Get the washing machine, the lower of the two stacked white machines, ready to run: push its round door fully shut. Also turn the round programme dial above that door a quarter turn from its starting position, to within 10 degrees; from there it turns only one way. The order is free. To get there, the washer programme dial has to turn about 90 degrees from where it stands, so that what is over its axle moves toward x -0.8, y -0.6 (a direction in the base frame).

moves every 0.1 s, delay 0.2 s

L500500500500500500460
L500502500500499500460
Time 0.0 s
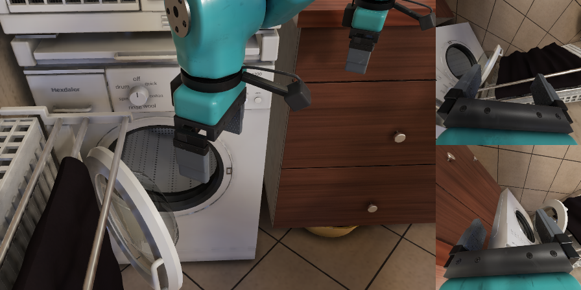C541 R577602428500600499456499410094 L502591347499600500456500410094

L500504501501496499460
L499508502501493498460
L498512503501491498460
L498515504501488498460
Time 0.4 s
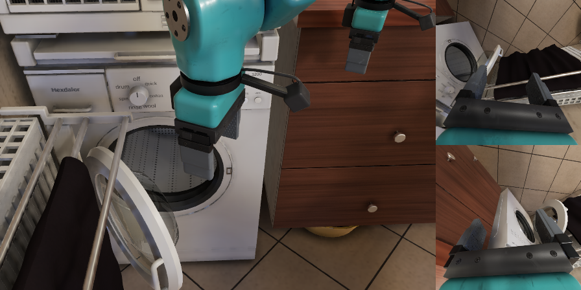C541 R577602428500600499456499410094 L502592348501600501460501408071

L498518504502484497460
L498521504502482497460
L498522504502483497461
L498521505502483496500
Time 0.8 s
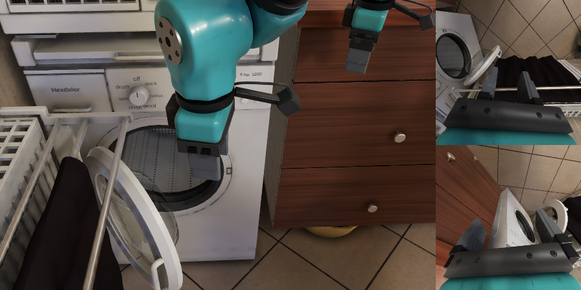C541 R577602428500600499456499410094 L501600349504600504480505402035

L498521505501482496500
L498522504501482496500
L498522504501482496500
L498521504501482496500
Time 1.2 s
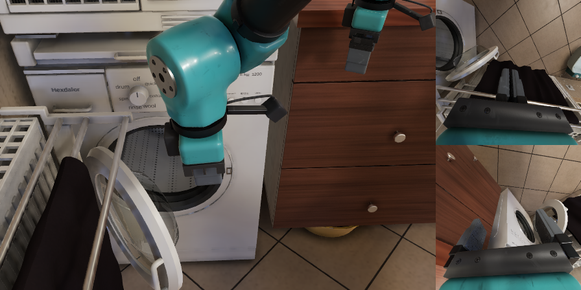C541 R577602428500600499456499410094 L500609351508599507507507400000

L498522505501482497500
L498522504501483497500
L498522504501483496500
L497522504501482496500
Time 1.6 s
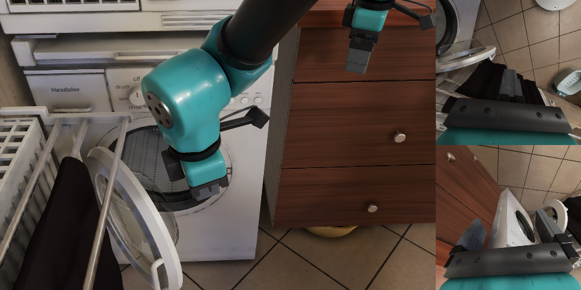C541 R577602428500600499456499410094 L499619353511599512534507406000

L497522504500482496500
L498522504500483496500
L498522504501483496500
L498523504501482496500
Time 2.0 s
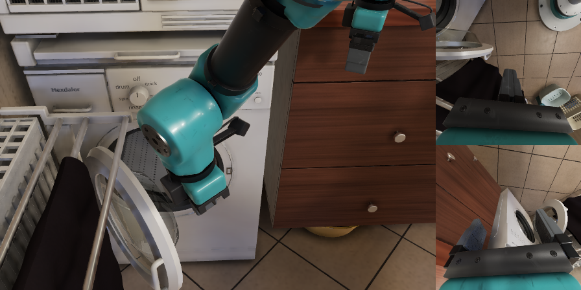C541 R577602428500600499456499410094 L498629355514598516558505419000

L497523504500482496500
L497522504500483497500
L497522503500482497500
L498522503500482496500
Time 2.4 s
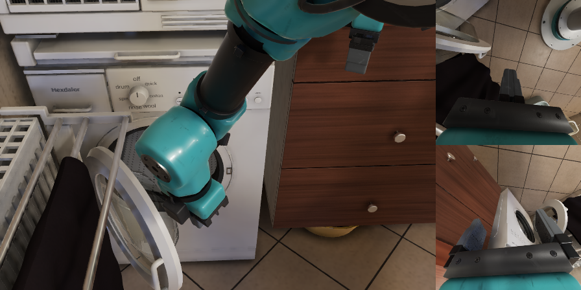C541 R577602428500600499456499410094 L497639357515597520578501437000

L497523503500483496500
L497522503500483496500
L497523503500482496500
L497523503500482496500
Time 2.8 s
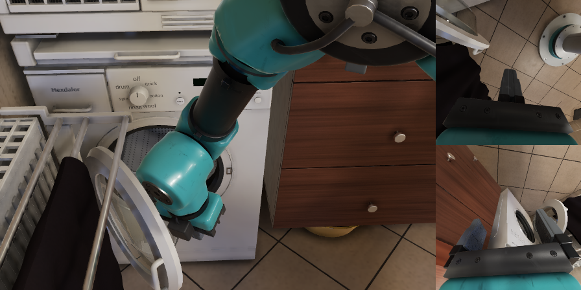C541 R577602428500600499456499410094 L496647358515596524590496457000

L495523503500482496500
L496523502500483496500
L495524502500483497500
L494525502500482497500
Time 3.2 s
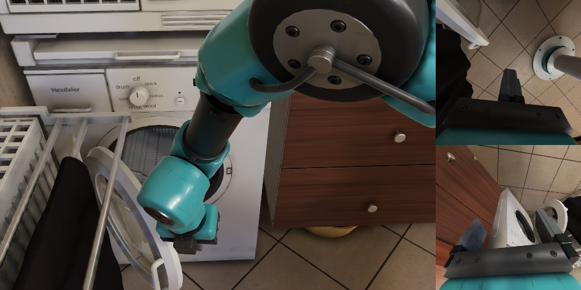C541 R577602428500600499456499410094 L494659360514595528599489487000

L493525502501482497500
L491527501501482497500
L489529501500482497500
L485534501501484499500
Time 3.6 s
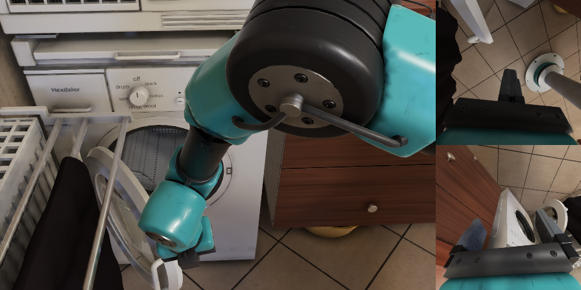C541 R577602428500600499456499410094 L492668361511594531598485511000

L479539500502486502500
L469536499503491506500
L459525499503498512500
L455515500502503516500
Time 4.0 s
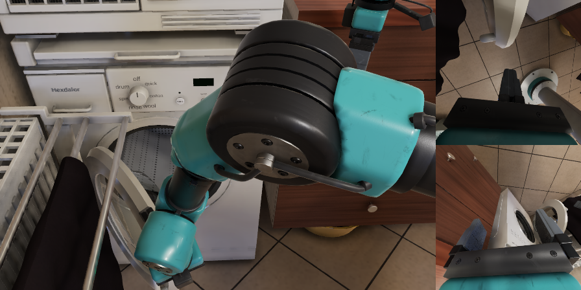C541 R577602428500600499456499410094 L483686361503593536592483536000

L458507502502505516500
L469499510502504512500
L485493519502503507500
L502491525503502502500
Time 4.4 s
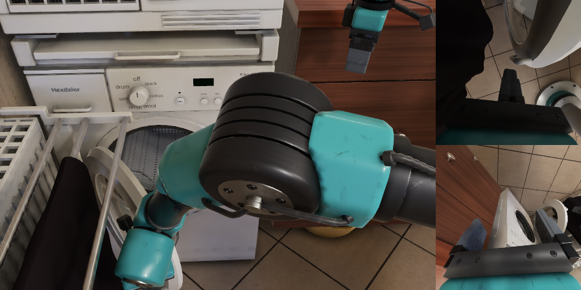C541 R577602428500600499456499410094 L467691362487591539595499532000

L515492525503501498500
L522494524503501496500
L523495523503502495500
L524497524504503496500
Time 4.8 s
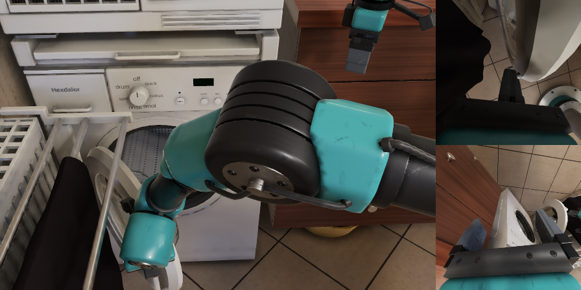C541 R577602428500600499456499410094 L466688371485589543595502530000

L525499526505504498500
L525501529506505499500
L524502530507504500500
L523501531508504500500
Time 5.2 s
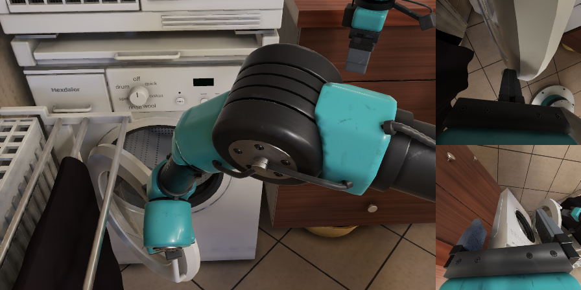C541 R577602428500600499456499410094 L478687383492586549597495525000

L521500531508503500500
L518500530509502500500
L518501531509502501500
L516501532509502502500
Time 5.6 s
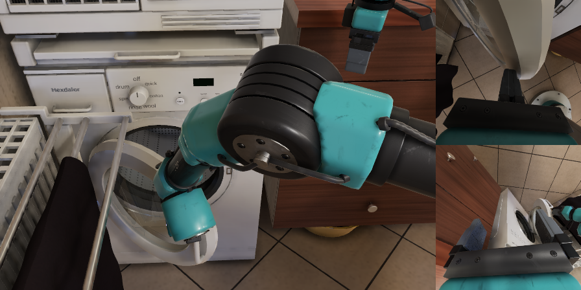C541 R577602428500600499456499410094 L488688396494580559598493520000

L515501532510501502500
L514502532510500503500
L512501533509499504500
L511501535508499504500
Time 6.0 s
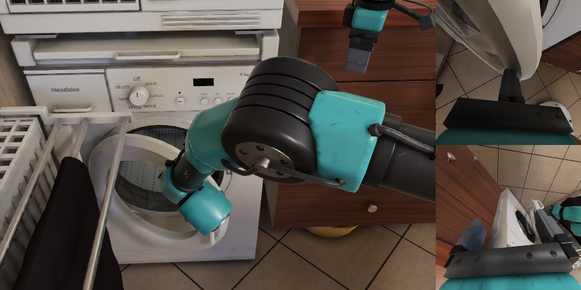C541 R577602428500600499456499410094 L496688410493571570598493517000

L510500538508498505500
L508500537507497506500
L507500534506497507500
L505500529505497507500
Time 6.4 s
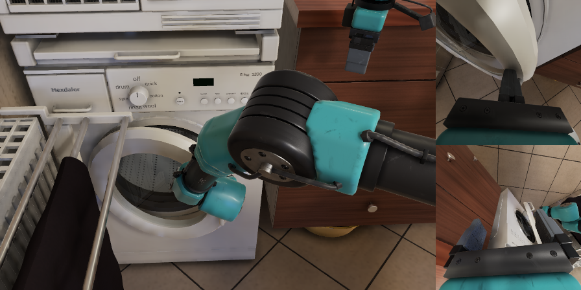C541 R577602428500600499456499410094 L501688426487562577598498519000

L503501522504496506500
L502501516503496506500
L501500513502497506500
L500500511501497505500
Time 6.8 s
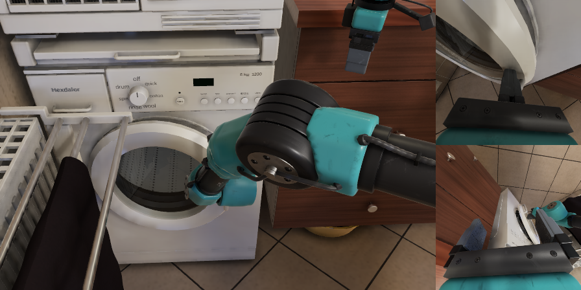C541 R577602428500600499456499410094 L503689437477555580597506524000

L500500509501497504500
L501500507501498504500
L500500506500499504500
L500500504500499502500
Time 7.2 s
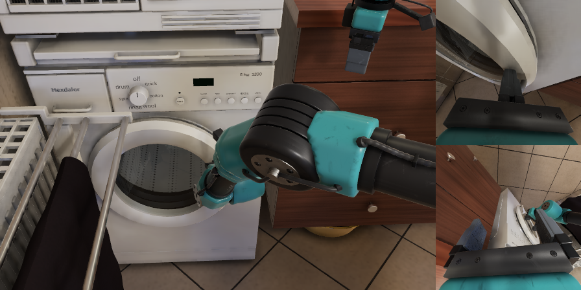C541 R577602428500600499456499410094 L503688442469552580595512529000

hold
hold
L499500499
L496500496500499501500
L492500492499498503500
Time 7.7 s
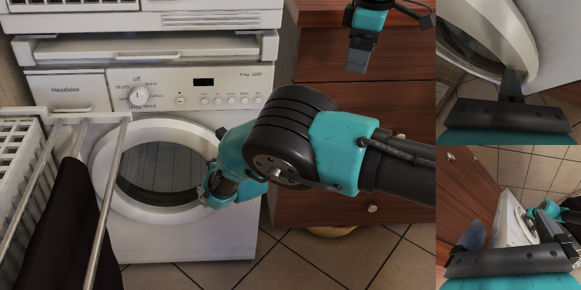C541 R577602428500600499456499410094 L504688443467551579594515530000

L486497487500496506500
L480492485501494508500
L473483487502493510500
L469472493505494512500
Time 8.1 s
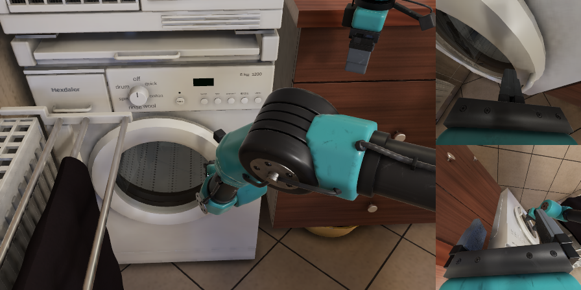C541 R577602428500600499456499410094 L500688440462549578593519533000

L467464499508494513500
L468460503511494512500
L471458505513495510500
L474456507514495508500
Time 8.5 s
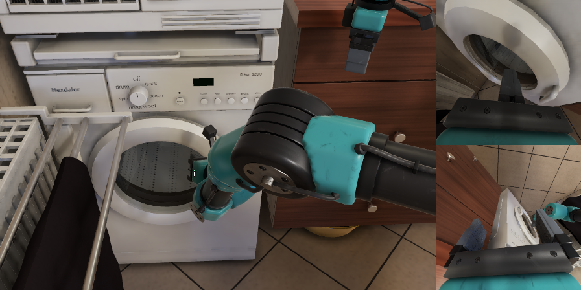C541 R577602428500600499456499410094 L487677437447536577585532543000

L477456508515496507500
L479457508516497506500
L481460507516497505500
L483461507515498504500
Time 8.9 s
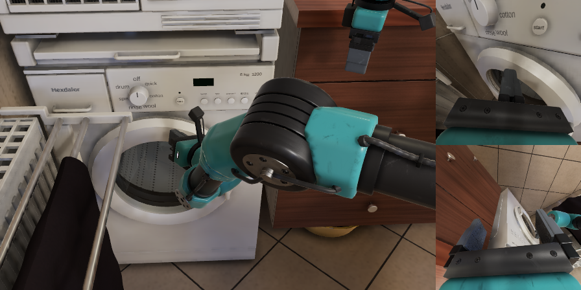C541 R577602428500600499456499410094 L475658440439512578577531556000

L486467505513498503500
L489473503511498502500
L493482502508499502500
L496488501505500502500
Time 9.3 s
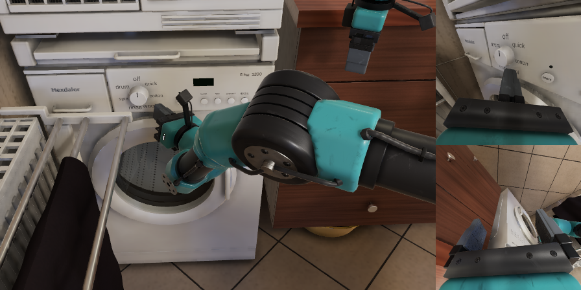C541 R577602428500600499456499410094 L468641443436492576573522564000

L498494501503500501500
hold
hold
hold
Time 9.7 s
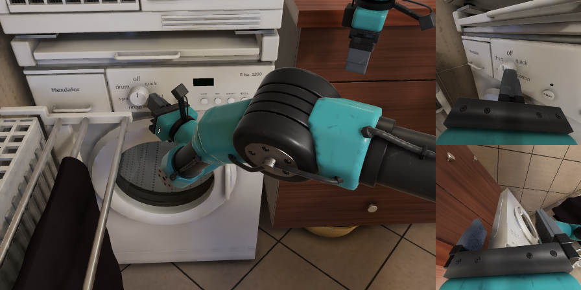C541 R577602428500600499456499410094 L465635444435484575572517567000

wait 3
L496501506500500502500
L493502512500499504500
L494502511500499504500
L496501507
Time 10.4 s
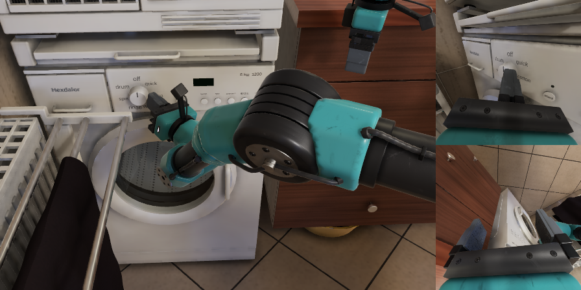C541 R577602428500600499456499410094 L465635445435483574572518567000

L497500504500500501500
L497499504
L497499503
L498500503
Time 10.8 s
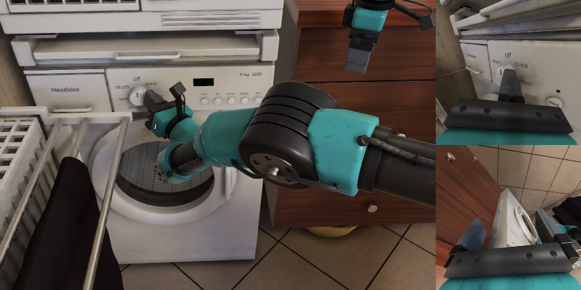C541 R577602428500600499456499410094 L463635449436480574571521567000

hold
L498499502
hold
hold
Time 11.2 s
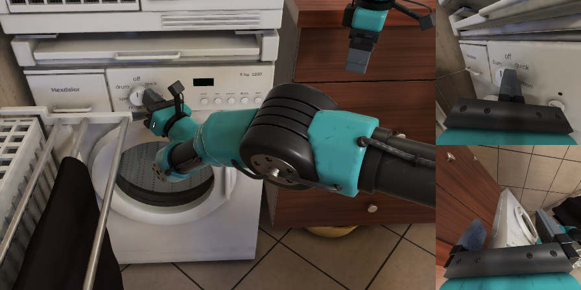C541 R577602428500600499456499410094 L462635449436480574571521567000

L498499503
L497499504
L496500504
L496500504
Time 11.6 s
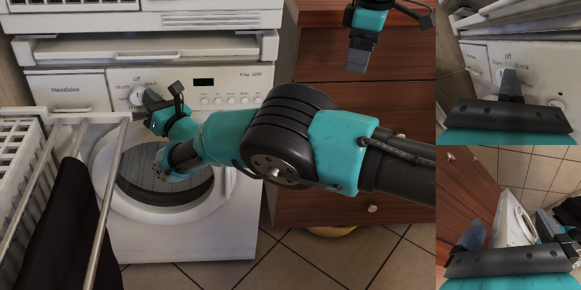C541 R577602428500600499456499410094 L462636449436480574571521567000

L496501504
L496502504
L495503504
L495503504500500501500
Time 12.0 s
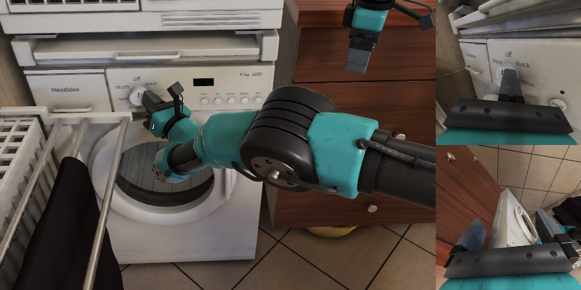C541 R577602428500600499456499410094 L462636449436481574571521567000

L495503504
L495504504
L495504504500500500500
L495505504
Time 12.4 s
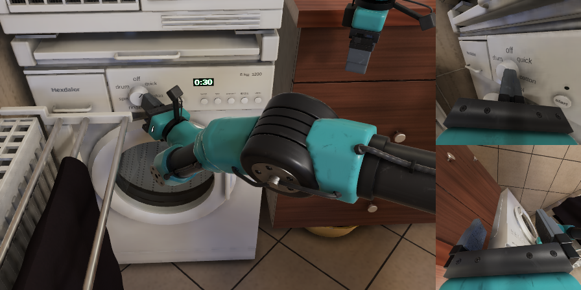C541 R577602428500600499456499410094 L461639449436480574571522567000

L496505504
L496506504
L496505504499499499500
L497504504
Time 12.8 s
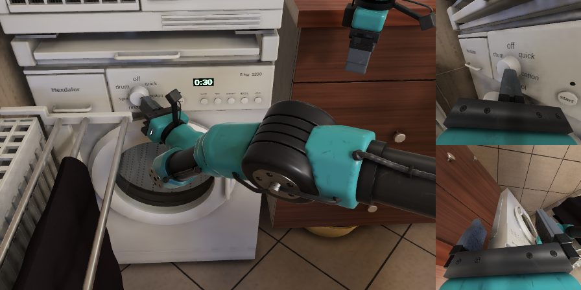C541 R577602428500600499456499410094 L460641449436480574570522567000

L497503504
L498504503
L501503501
L504503498
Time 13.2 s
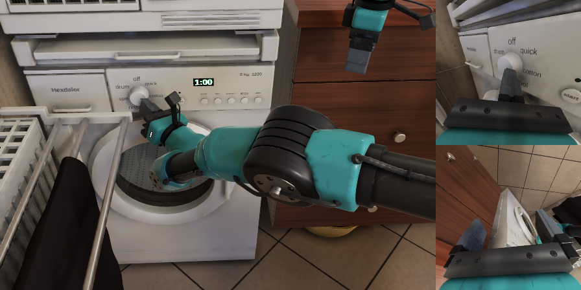C541 R577602428500600499456499410094 L459642449435480573570522568000

L504501497
hold
R500500500 L500500500
hold
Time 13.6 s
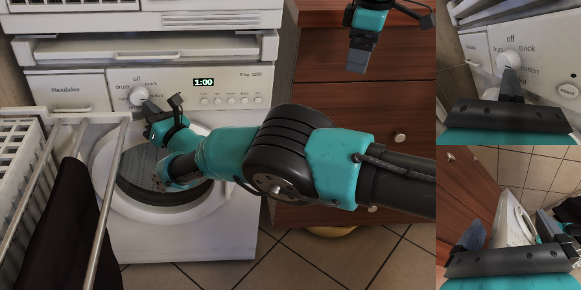C541 R577602428500600499456499410094 L460643449435481573570522568000

L501501499500500500540
R500500500 L505502494500500500540
L510503488500500500540
L517503481500501501540
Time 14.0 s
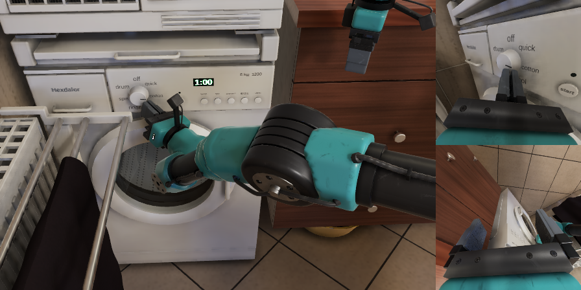C541 R577602428500600499456499410094 L461644448435481573570522568007

L522502477501501502540
L524501477502502502540
L522499479503502503540
L516497483503502503540
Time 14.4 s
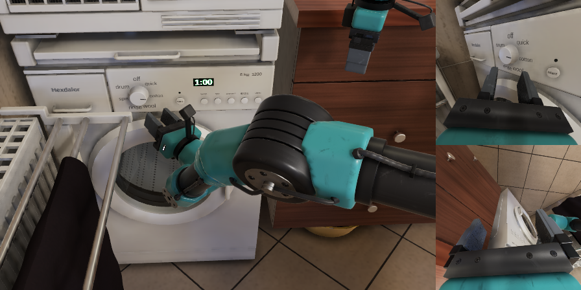C541 R577602428500600499456499410094 L469645439436480574570523567043

L511498489502501502537
L505498495
L502499499
hold
